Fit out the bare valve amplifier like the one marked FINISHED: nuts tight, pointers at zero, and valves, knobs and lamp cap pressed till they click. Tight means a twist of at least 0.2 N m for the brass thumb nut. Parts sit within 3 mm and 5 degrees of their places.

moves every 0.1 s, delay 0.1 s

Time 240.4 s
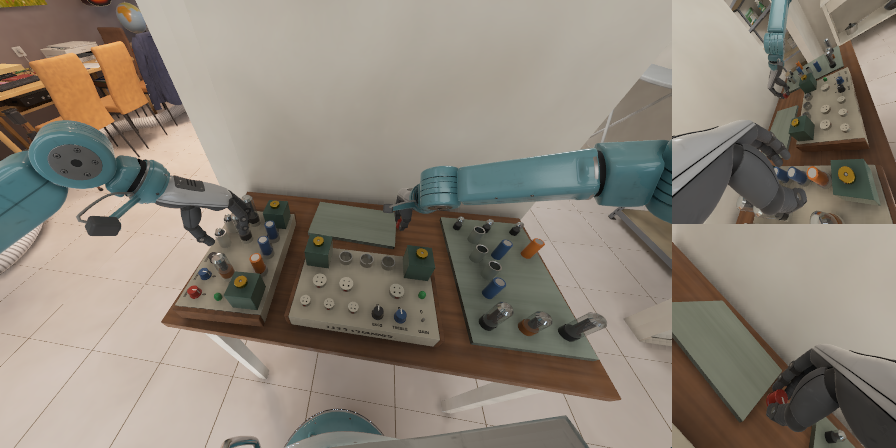C547 R543612360501600501502499600015t515529624i522559626m504560625e600534302 L445585326500600500415500447044t515483624i521423625m504423625e378558265 E494547

R500487483499482500500
R501487483500481500500
R501487483500481500500
R500486483499481500500
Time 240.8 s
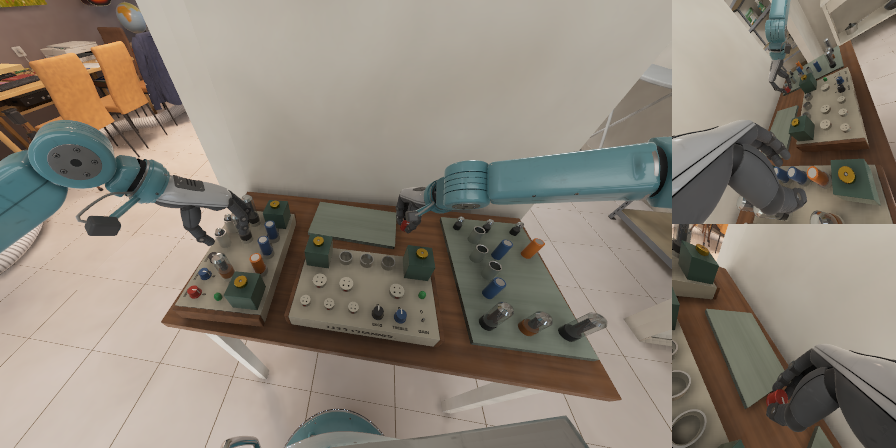C547 R543606353501600501475499597015t515529624i522559626m504560625e608530296 L445584326500600500415500447044t515483624i521423625m504423625e378558265 E494547

R500486483499481500500e516500484
R501487483500482500500
R501489483500482500500
R500490483499481500500
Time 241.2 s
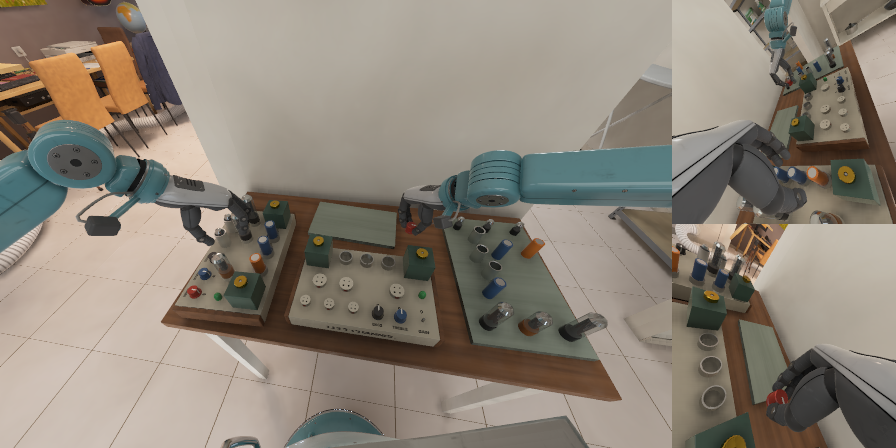C547 R544600346501600501450499586015t515529624i522559626m504560625e615529289 L445584325500600500415500447044t515483624i521423625m504423625e378558265 E494547

R500493483499481500500e510504486
R501496483500481500500
R501499483500481500500
R501499484500481500500
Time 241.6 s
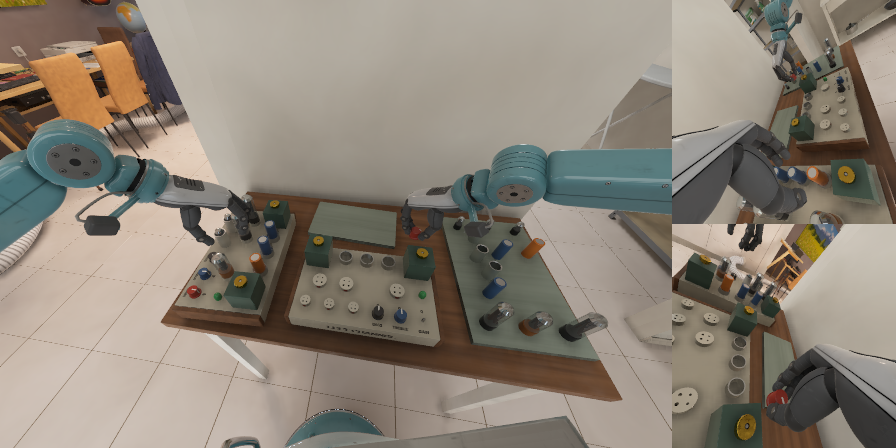C547 R544597338500600501428499569015t515529624i522559626m504560625e619530283 L445584325500600500415500447044t515483624i521423625m504423625e378558265 E494547

R500500483499481500500
R500500483499481500500
R501500483500481500500
R501500483500481500500
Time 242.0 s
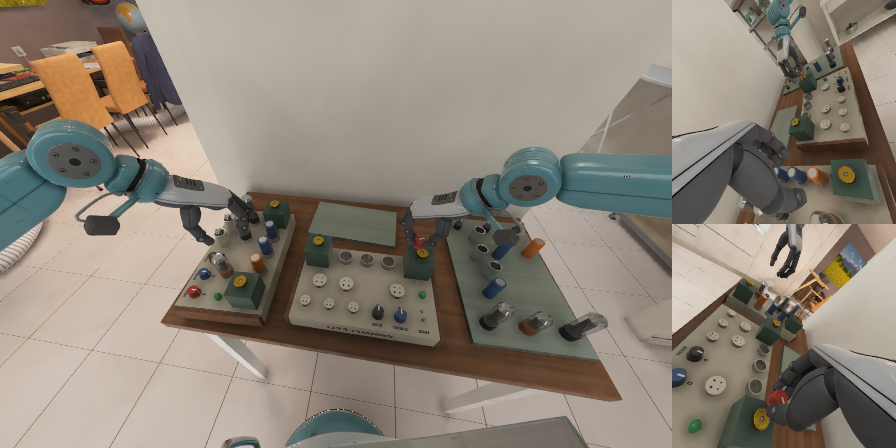C547 R544597331500600501412500547015t515529624i522559626m504560625e622531280 L445584325500600500415500447044t515483624i521423625m504423625e378558265 E494547

R501500483500481500500
R500501483500481500500
R501503483499481499500
R501504483499481499500
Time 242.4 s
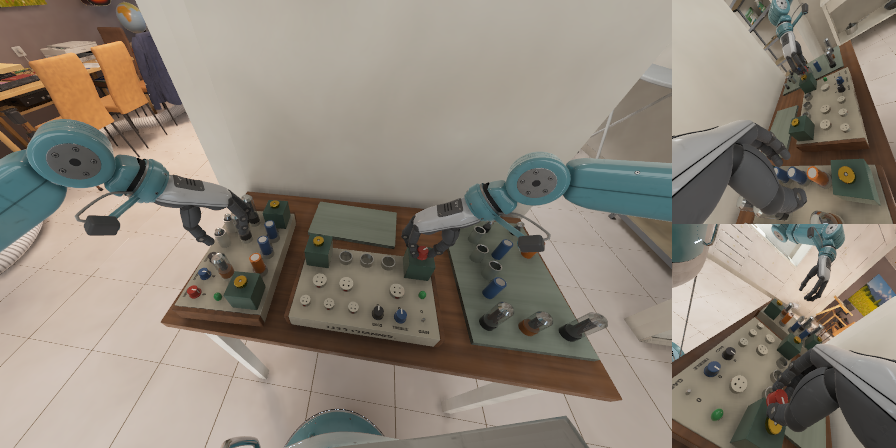C547 R544597324500600501402500521015t515529624i522559626m504560625e623533278 L445584325500600500415500447044t515483624i521423625m504423625e378558265 E494547

R500507483500481500500e499501502
R500510483500481500500
R501513483500481500500
R501514483499481500500
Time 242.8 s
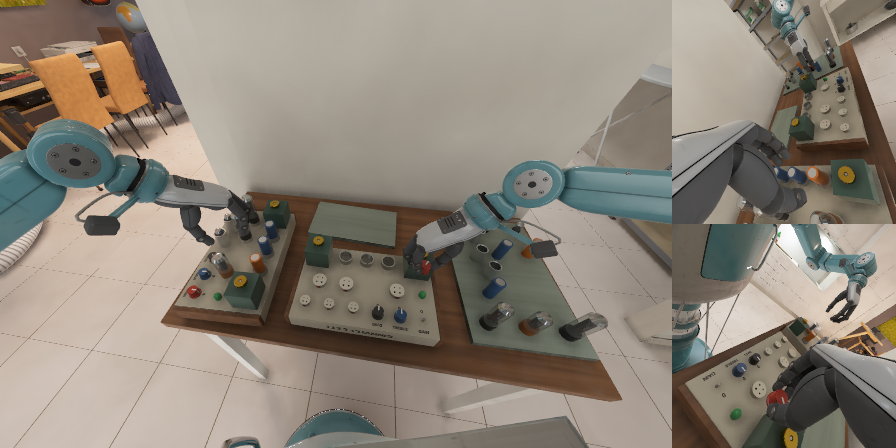C547 R545601317500600501400500494015t515529624i522559626m504560625e623534279 L445584325500600500415500447044t515483624i521423625m504423625e378558265 E494547

R501514483500481500500
R500513483500481500500
R500513483500481500500
R501513484500482499500
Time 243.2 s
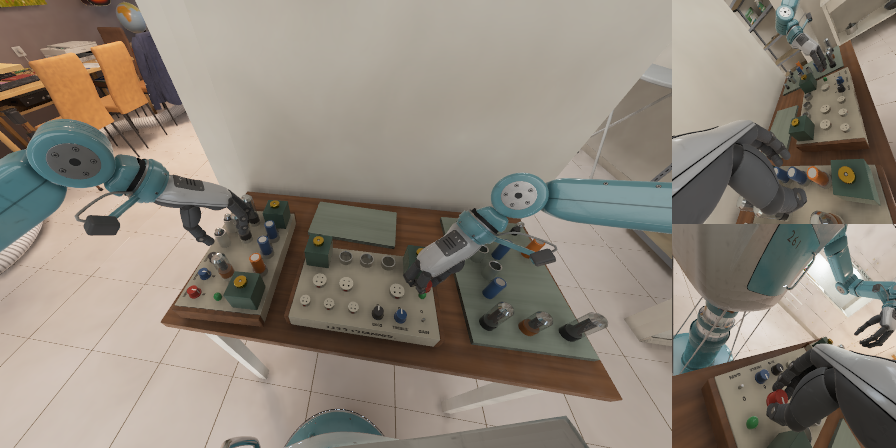C547 R545606309500600501406500466015t515529624i522559626m504560625e622537281 L445584325500600500415500447044t515483624i521423625m504423625e378558265 E494547

R501514483499482499500e494500509
R500514483499481500500
R500513485500482500500
R500512486500485500500
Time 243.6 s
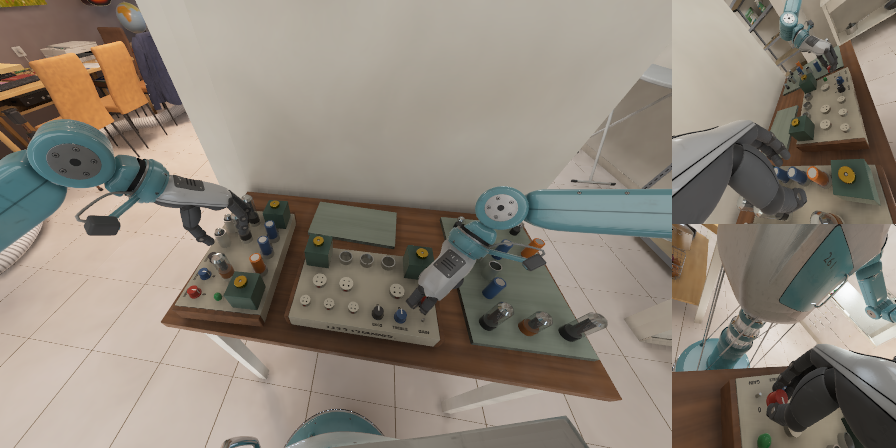C547 R545613302500600500420500440015t515529624i522559626m504560625e619539285 L445584325500600500415500447044t515483624i521423625m504423625e378558265 E494547

R501510490500490500500
R500507495500494500500
R500504498
hold
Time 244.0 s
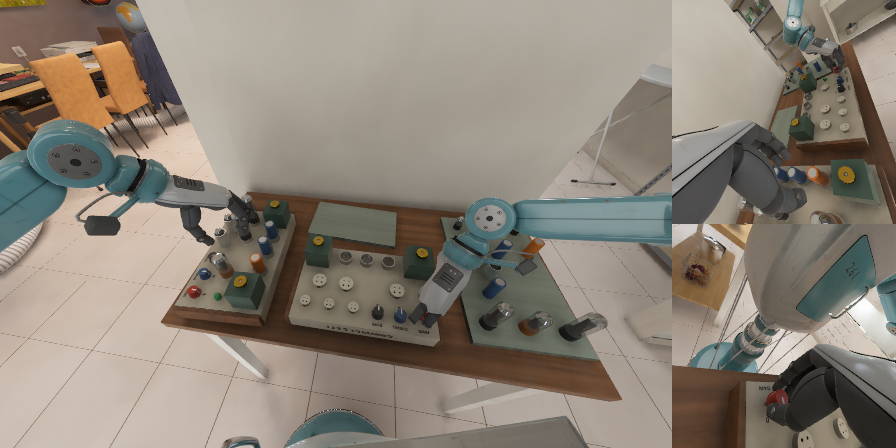C547 R545616299500600501427500432015t515529624i522559626m504560625e618540287 L445584325500600500415500447044t515483624i521423625m504423625e378558265 E494547

hold
Rt503516496i498487495m501496499
hold
R500500500499501499500
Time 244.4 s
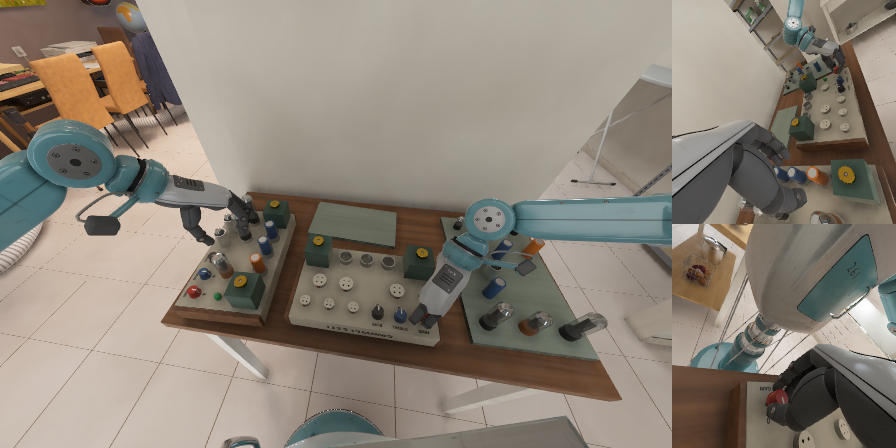C547 R545616299500600500427500432015t515529624i522559626m504560625e618540287 L445584325500600500415500447044t515483624i521423625m504423625e378558265 E494547

R500501500498503499500
R500502500497504499500
R501504500497505499500
R501506500
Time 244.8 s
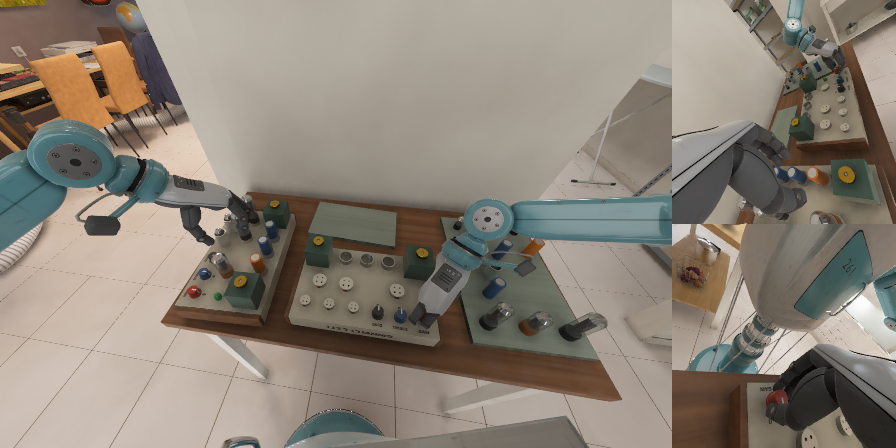C547 R545617298501600497424499435015t515529624i522559626m504560625e617540287 L445584325500600500415500447044t515483624i521423625m504423625e378558265 E494547

R500507500499502500500
R500507501
R500505501
R500503500
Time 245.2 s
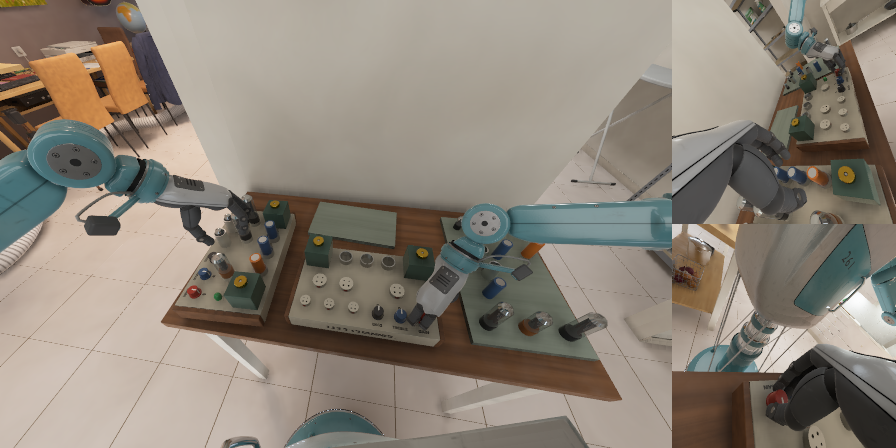C547 R546620299501600496422498437015t515529624i522559626m504560625e617542287 L445584325500600500415500447044t515483624i521423625m504423625e378558265 E494547

hold
hold
hold
R500500500501499500500t503523492i498483493m500494497
Rt503526491i498482493m500493497
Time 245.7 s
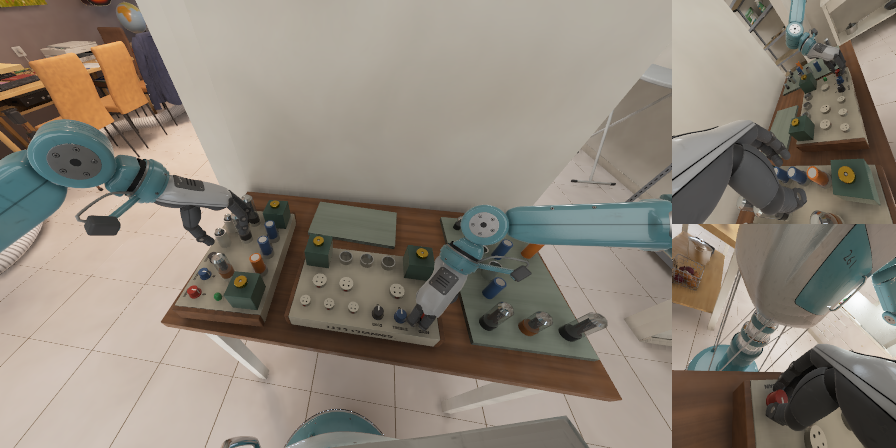C547 R545620299502600496422499437015t515529624i522559626m504560625e617542287 L445584325500600500415500447044t515483624i521423625m504423625e378558265 E494547

R500501499502499500500t503526490i499481492
R500503499
R500505499501499499500
R501507499
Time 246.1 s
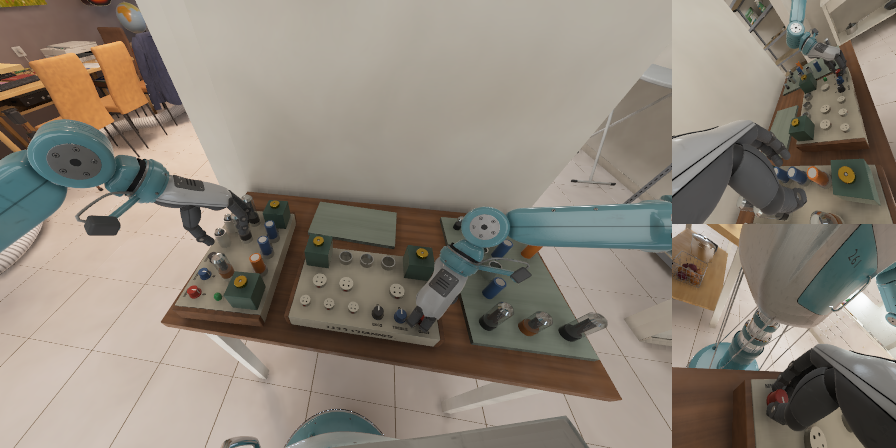C547 R545621298502600498423500436014t515530624i523559626m504559625e617542287 L445584325500600500415500447044t515483624i521423625m504423625e378558265 E494547

R501507499
R501508499
hold
R501507499499500500500
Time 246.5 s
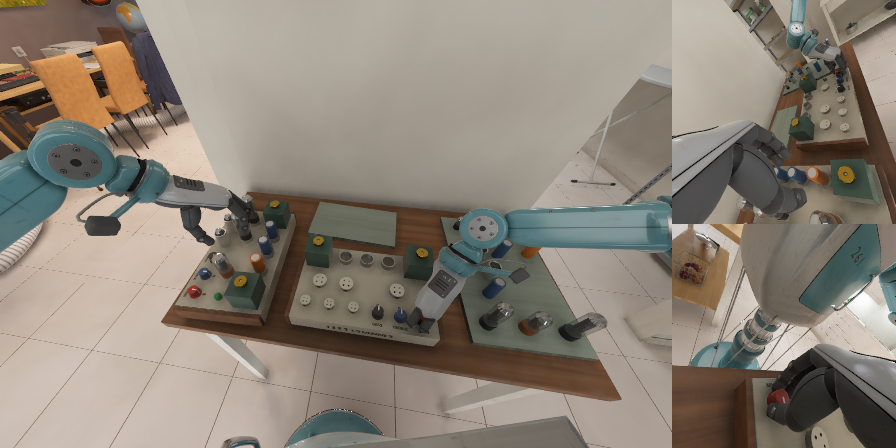C547 R545621299502600499424501435014t515529624i524558625m504559625e617542288 L445584326500600500415500447044t515483624i521423625m504423625e378558265 E494547

hold
hold
R500504500500500500500
R499502500t503520494i497487495m500495498
Rt501507499i499496499m500498500
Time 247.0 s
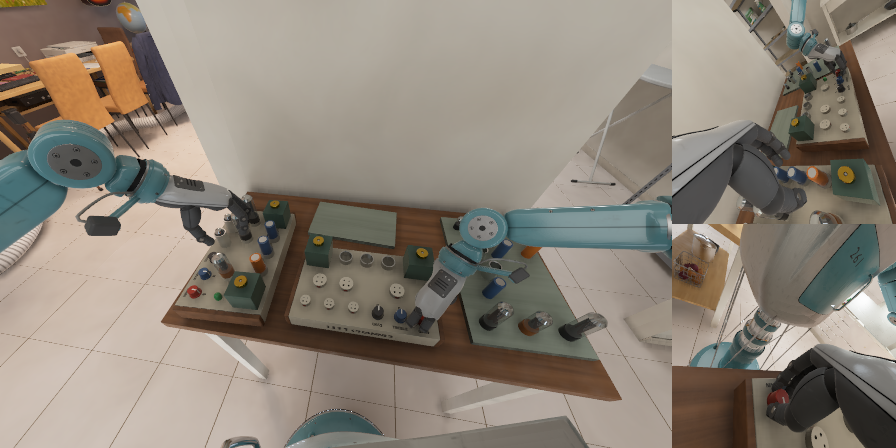C547 R545621299502600498424500436014t515529624i524558625m504559625e617542288 L445584325500600500415500447044t515483624i521423625m504423625e378558265 E494547

Rt500499500i500501500m500501500
Ri501501500m500502500
R500502500t500499500i501502500m500503500
Rt500499500i500502500m500503500
Rt500495500i500508500m500507500
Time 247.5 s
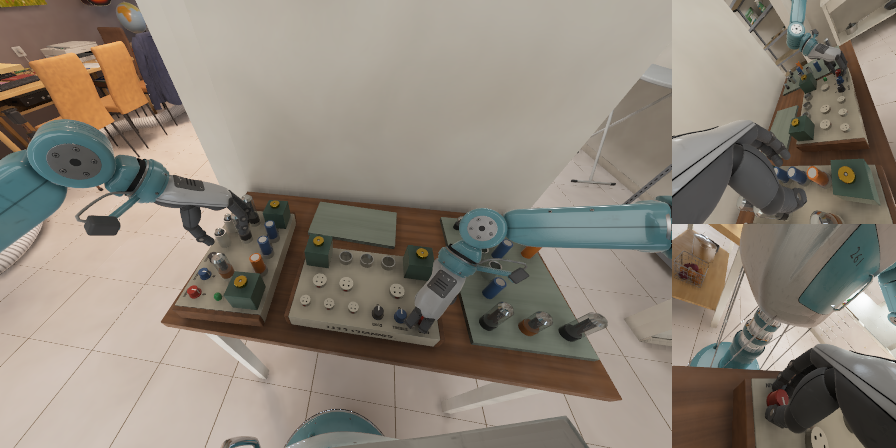C547 R545621298502600498424500435019t515526624i524559625m504561625e617542288 L445584325500600500415500447044t515483624i521423625m504423625e378558265 E494547

Rt500492499i499514499m500510500
Rt500491499i498515499
Rt500493500i497512500
Rt500498501i498503501
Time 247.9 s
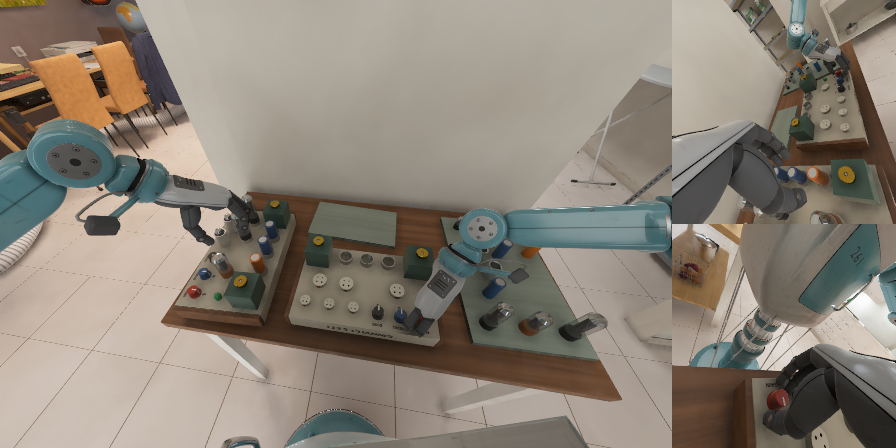C547 R545622298502600498424500435038t515519624i522573624m504569624e617543288 L445584325500600500415500447044t515483624i521423625m504423625e378558265 E494547

Rt500503501i499497501m501503501
R500500500t500505500i500499500m501501501
R500497500t501516498i500493499m500496500
R501492501501501500500t501519496i500491498m500494499
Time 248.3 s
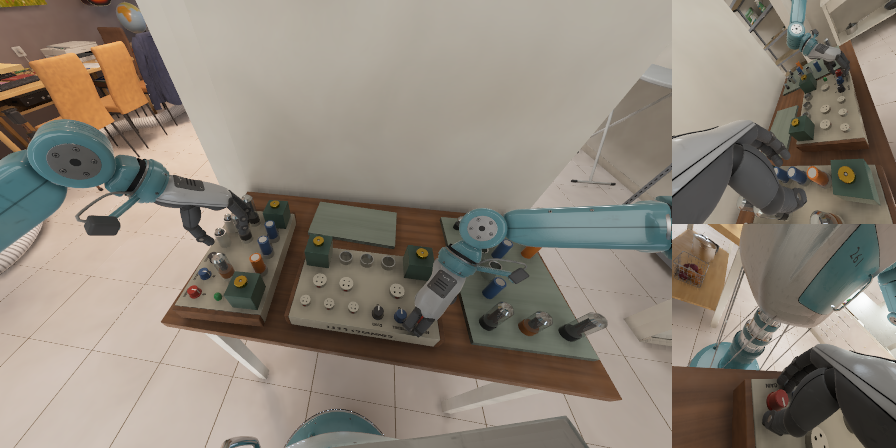C547 R545621298502600498424500436034t515523624i521573625m504571625e617542288 L445584325500600500415500447044t515483624i521423625m504423625e378558265 E494547

R504484503501503500500t501511498i500494499m500497499e506490493
R509479507500506500500t500497500i500502500m500503500
R518481513500510500500t499488502i500507502m500507501
R527486519500514500500t499487502i500507501m500507501
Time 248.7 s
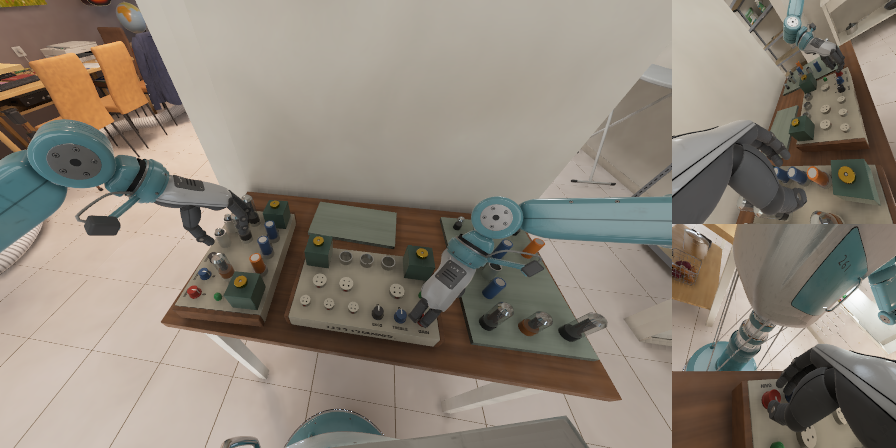C547 R548615301502600499420501440024t516530623i521569624m504569625e619540285 L445584326500600500415500447044t515483624i521423625m504423625e378558265 E494547

R532492522500517500500
R534496524501518500500
R534499524501518499500
R534499524500518499500
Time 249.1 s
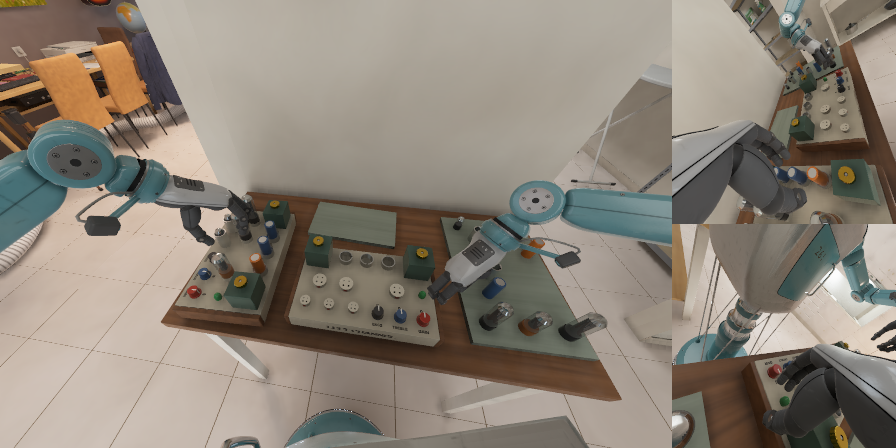C547 R563611311501600499406501465040t515520624i521574625m504575625e627540273 L445584325500600500415500447044t515483624i521423625m504423625e378558265 E494547

R534499525500519500500
R534500525501519500500
R534500524501518500500
R534500524501518500500
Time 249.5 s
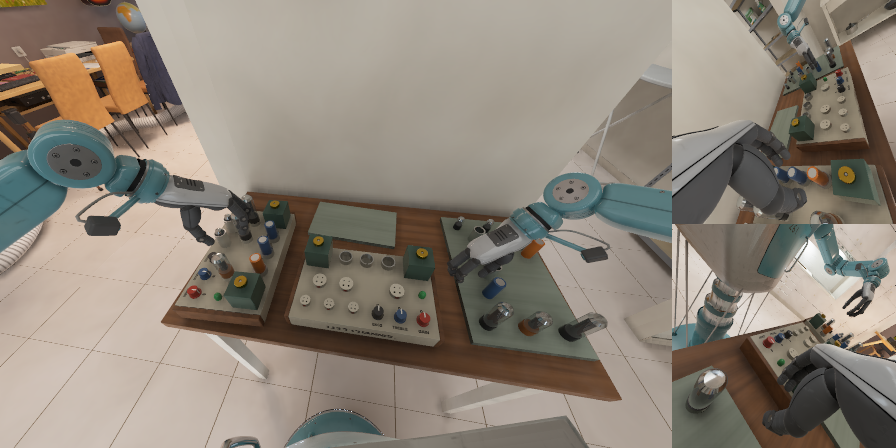C547 R577611322501600499400501491040t515520624i521574625m504575625e629541267 L445584325500600500415500447044t515483624i521423625m504423625e378558265 E494547

R534500524501518500500
R534500524501519500500
R534500524501519499500e501497500
R534500525500518499500
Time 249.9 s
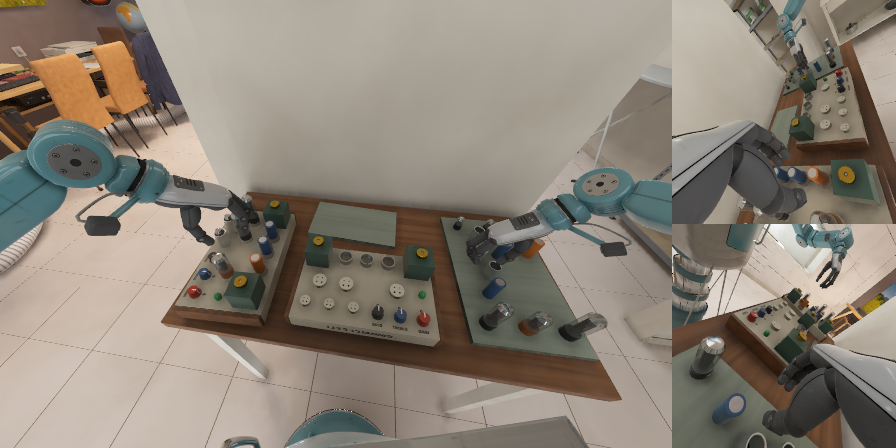C547 R592611332501600500402501519040t515520624i521574625m504575625e630541265 L445584325500600500415500447044t515483624i521423625m504423625e378558265 E494547

R534499525501518500500
R534501524501518500500
R533503523501518500500
R530505522500517500500
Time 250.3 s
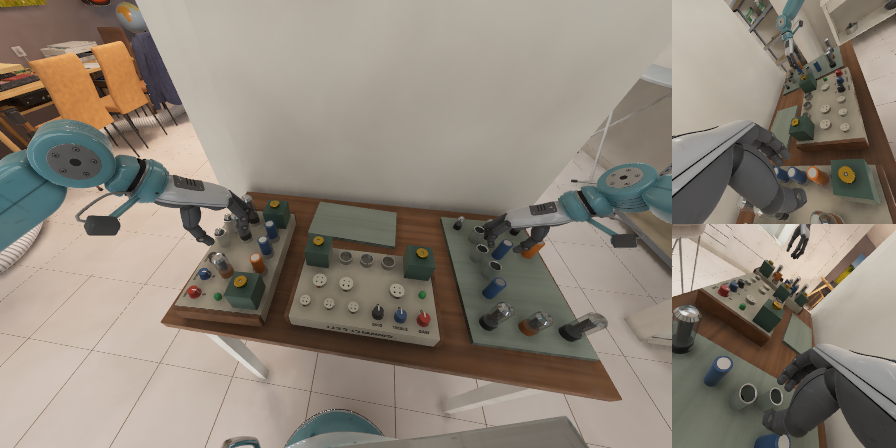C547 R604611341500600500409500541040t515520624i521574625m504575625e629540267 L445584325500600500415500447044t515483624i521423625m504423625e378558265 E494547

R522505517500513500500
R515504511501508499500
R507502505501504499500
hold
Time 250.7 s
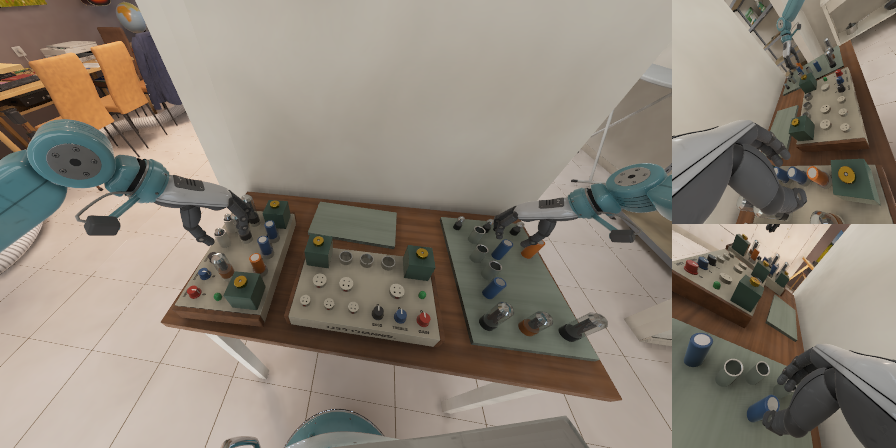C547 R613613347500600500417500555040t515520624i521574625m504575625e628541270 L445584325500600500415500447044t515483624i521423625m504423625e378558265 E494547

R500500500500500500500
hold
hold
R500504501
R500508501t500503500i500498500m500497500
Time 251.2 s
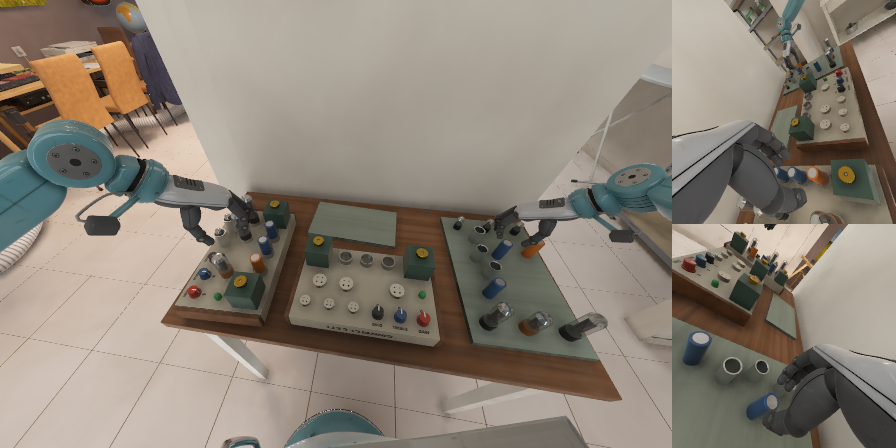C547 R613613347500600500417500555040t515520624i521574625m504575625e628541270 L445584325500600500415500447044t515483624i521423625m504423625e378558265 E494547

R500514501t500505500i500496500m500495500
R500517501499500500500t500505500m500495500
R500515501t500505500i500496500m500495500
R500509500t500504500i500496500m500495500
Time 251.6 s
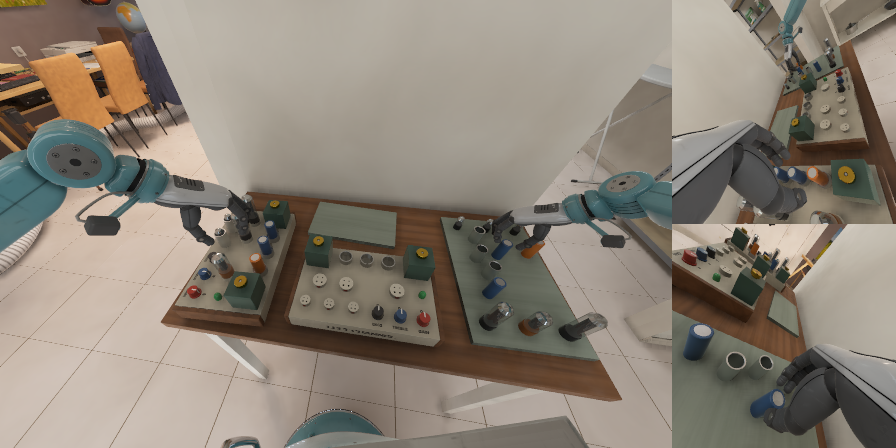C547 R613618348500600500417500555032t515523624i521571625m504571625e627543272 L445584325500600500415500447044t515483624i521423625m504423625e378558265 E494547

R500504499t500504500i500496500m500495500
Rt500504500i500496500m500495500
Rt500504500i500496500m500495500
Rt500499500i500496500m500500499
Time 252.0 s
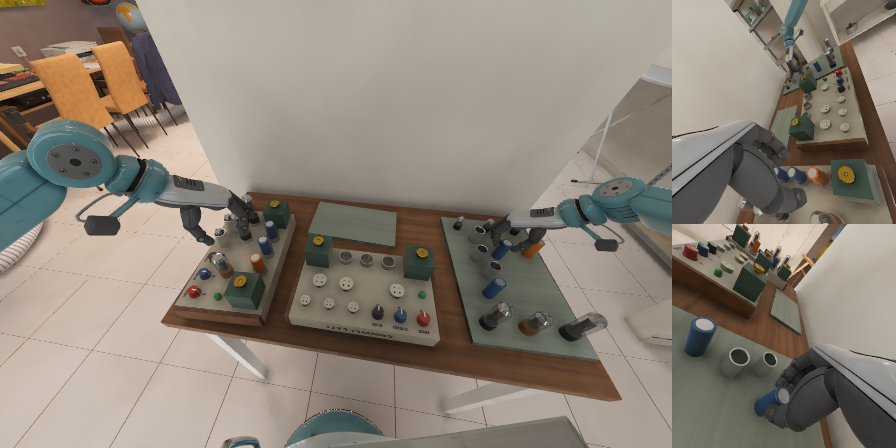C547 R613621348500600500417500555023t515527624i521567625m504565626e626544273 L445584325500600500415500447044t515483624i521423625m504423625e378558265 E494547

Ri500496500m500500499
R500500500t500506499i500499500m500497499
R498495500t501512497i500497499m500495499
R495487500500501500500t501510498i500499499m500496500
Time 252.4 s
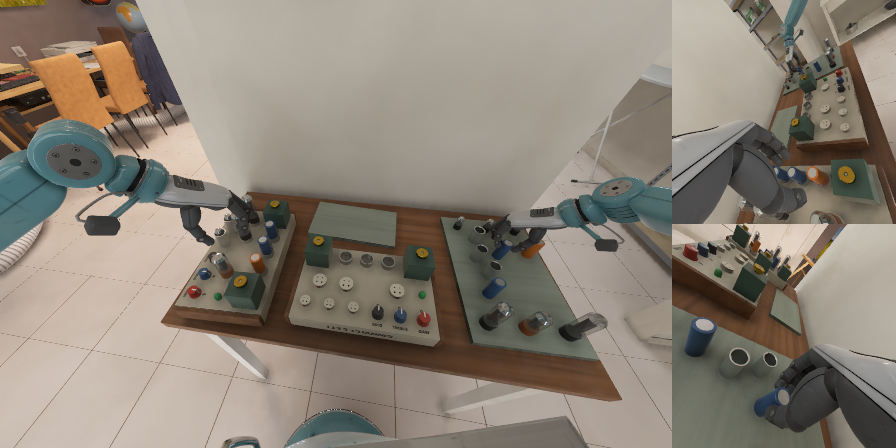C547 R613620348500600500417500555022t515527625i521564625m504564625e627544273 L445584325500600500415500447044t515483624i521423625m504423625e378558265 E494547

R489474500500502501500t501509498i500496499m500496499
R482465498500503500500i500495498m500495498e507486486
R471464497500505500500t500508498
R460469497500507500500t500509498
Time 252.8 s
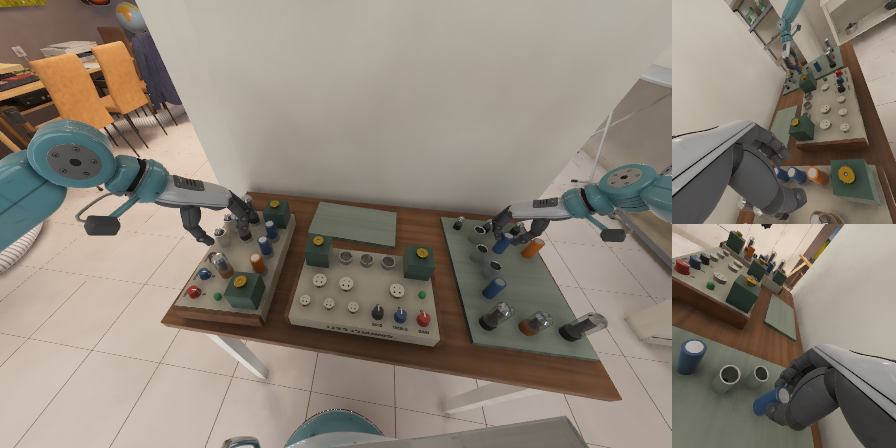C547 R608611347500600500418500558020t516529624i521565625m504564626e628540269 L445584325500600500415500447044t515483624i521423625m504423625e378558265 E494547

R452476496500509501500t500511497i499495499
R448481496500510501500t500512497i499494499m500495498
R446483495500510501500t500513496
R445484495500510501500i500493498m501494498
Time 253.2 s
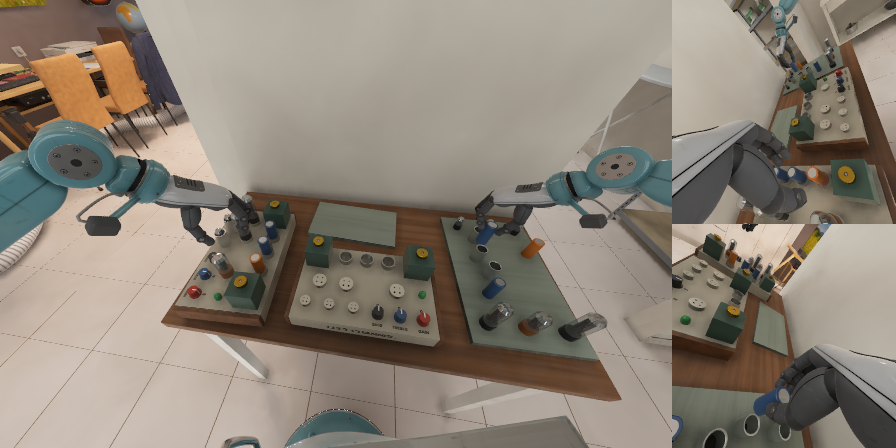C547 R590601346500600500426500567020t516529624i521564625m504564625e630538265 L445584326500600500415500447044t515483624i521423625m504423625e378558265 E494547

R445484496500510501500e494488515
R446485495499510500500t499512497e491486520
R445487495500511500500e486485524
R445492495500511501500e482486530
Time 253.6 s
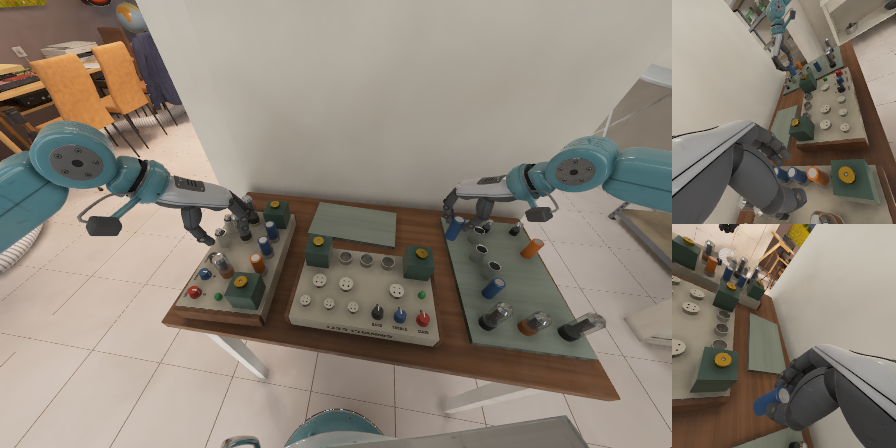C547 R567594344500600500436500577019t516529624i521564625m504564626e627534271 L445585326500600500415500447044t515483624i521423625m504423625e378558265 E494547

R444496496500510501500e477486535
R444500495500510501500e471486538
R445506495500511501500
R446511495500511501500
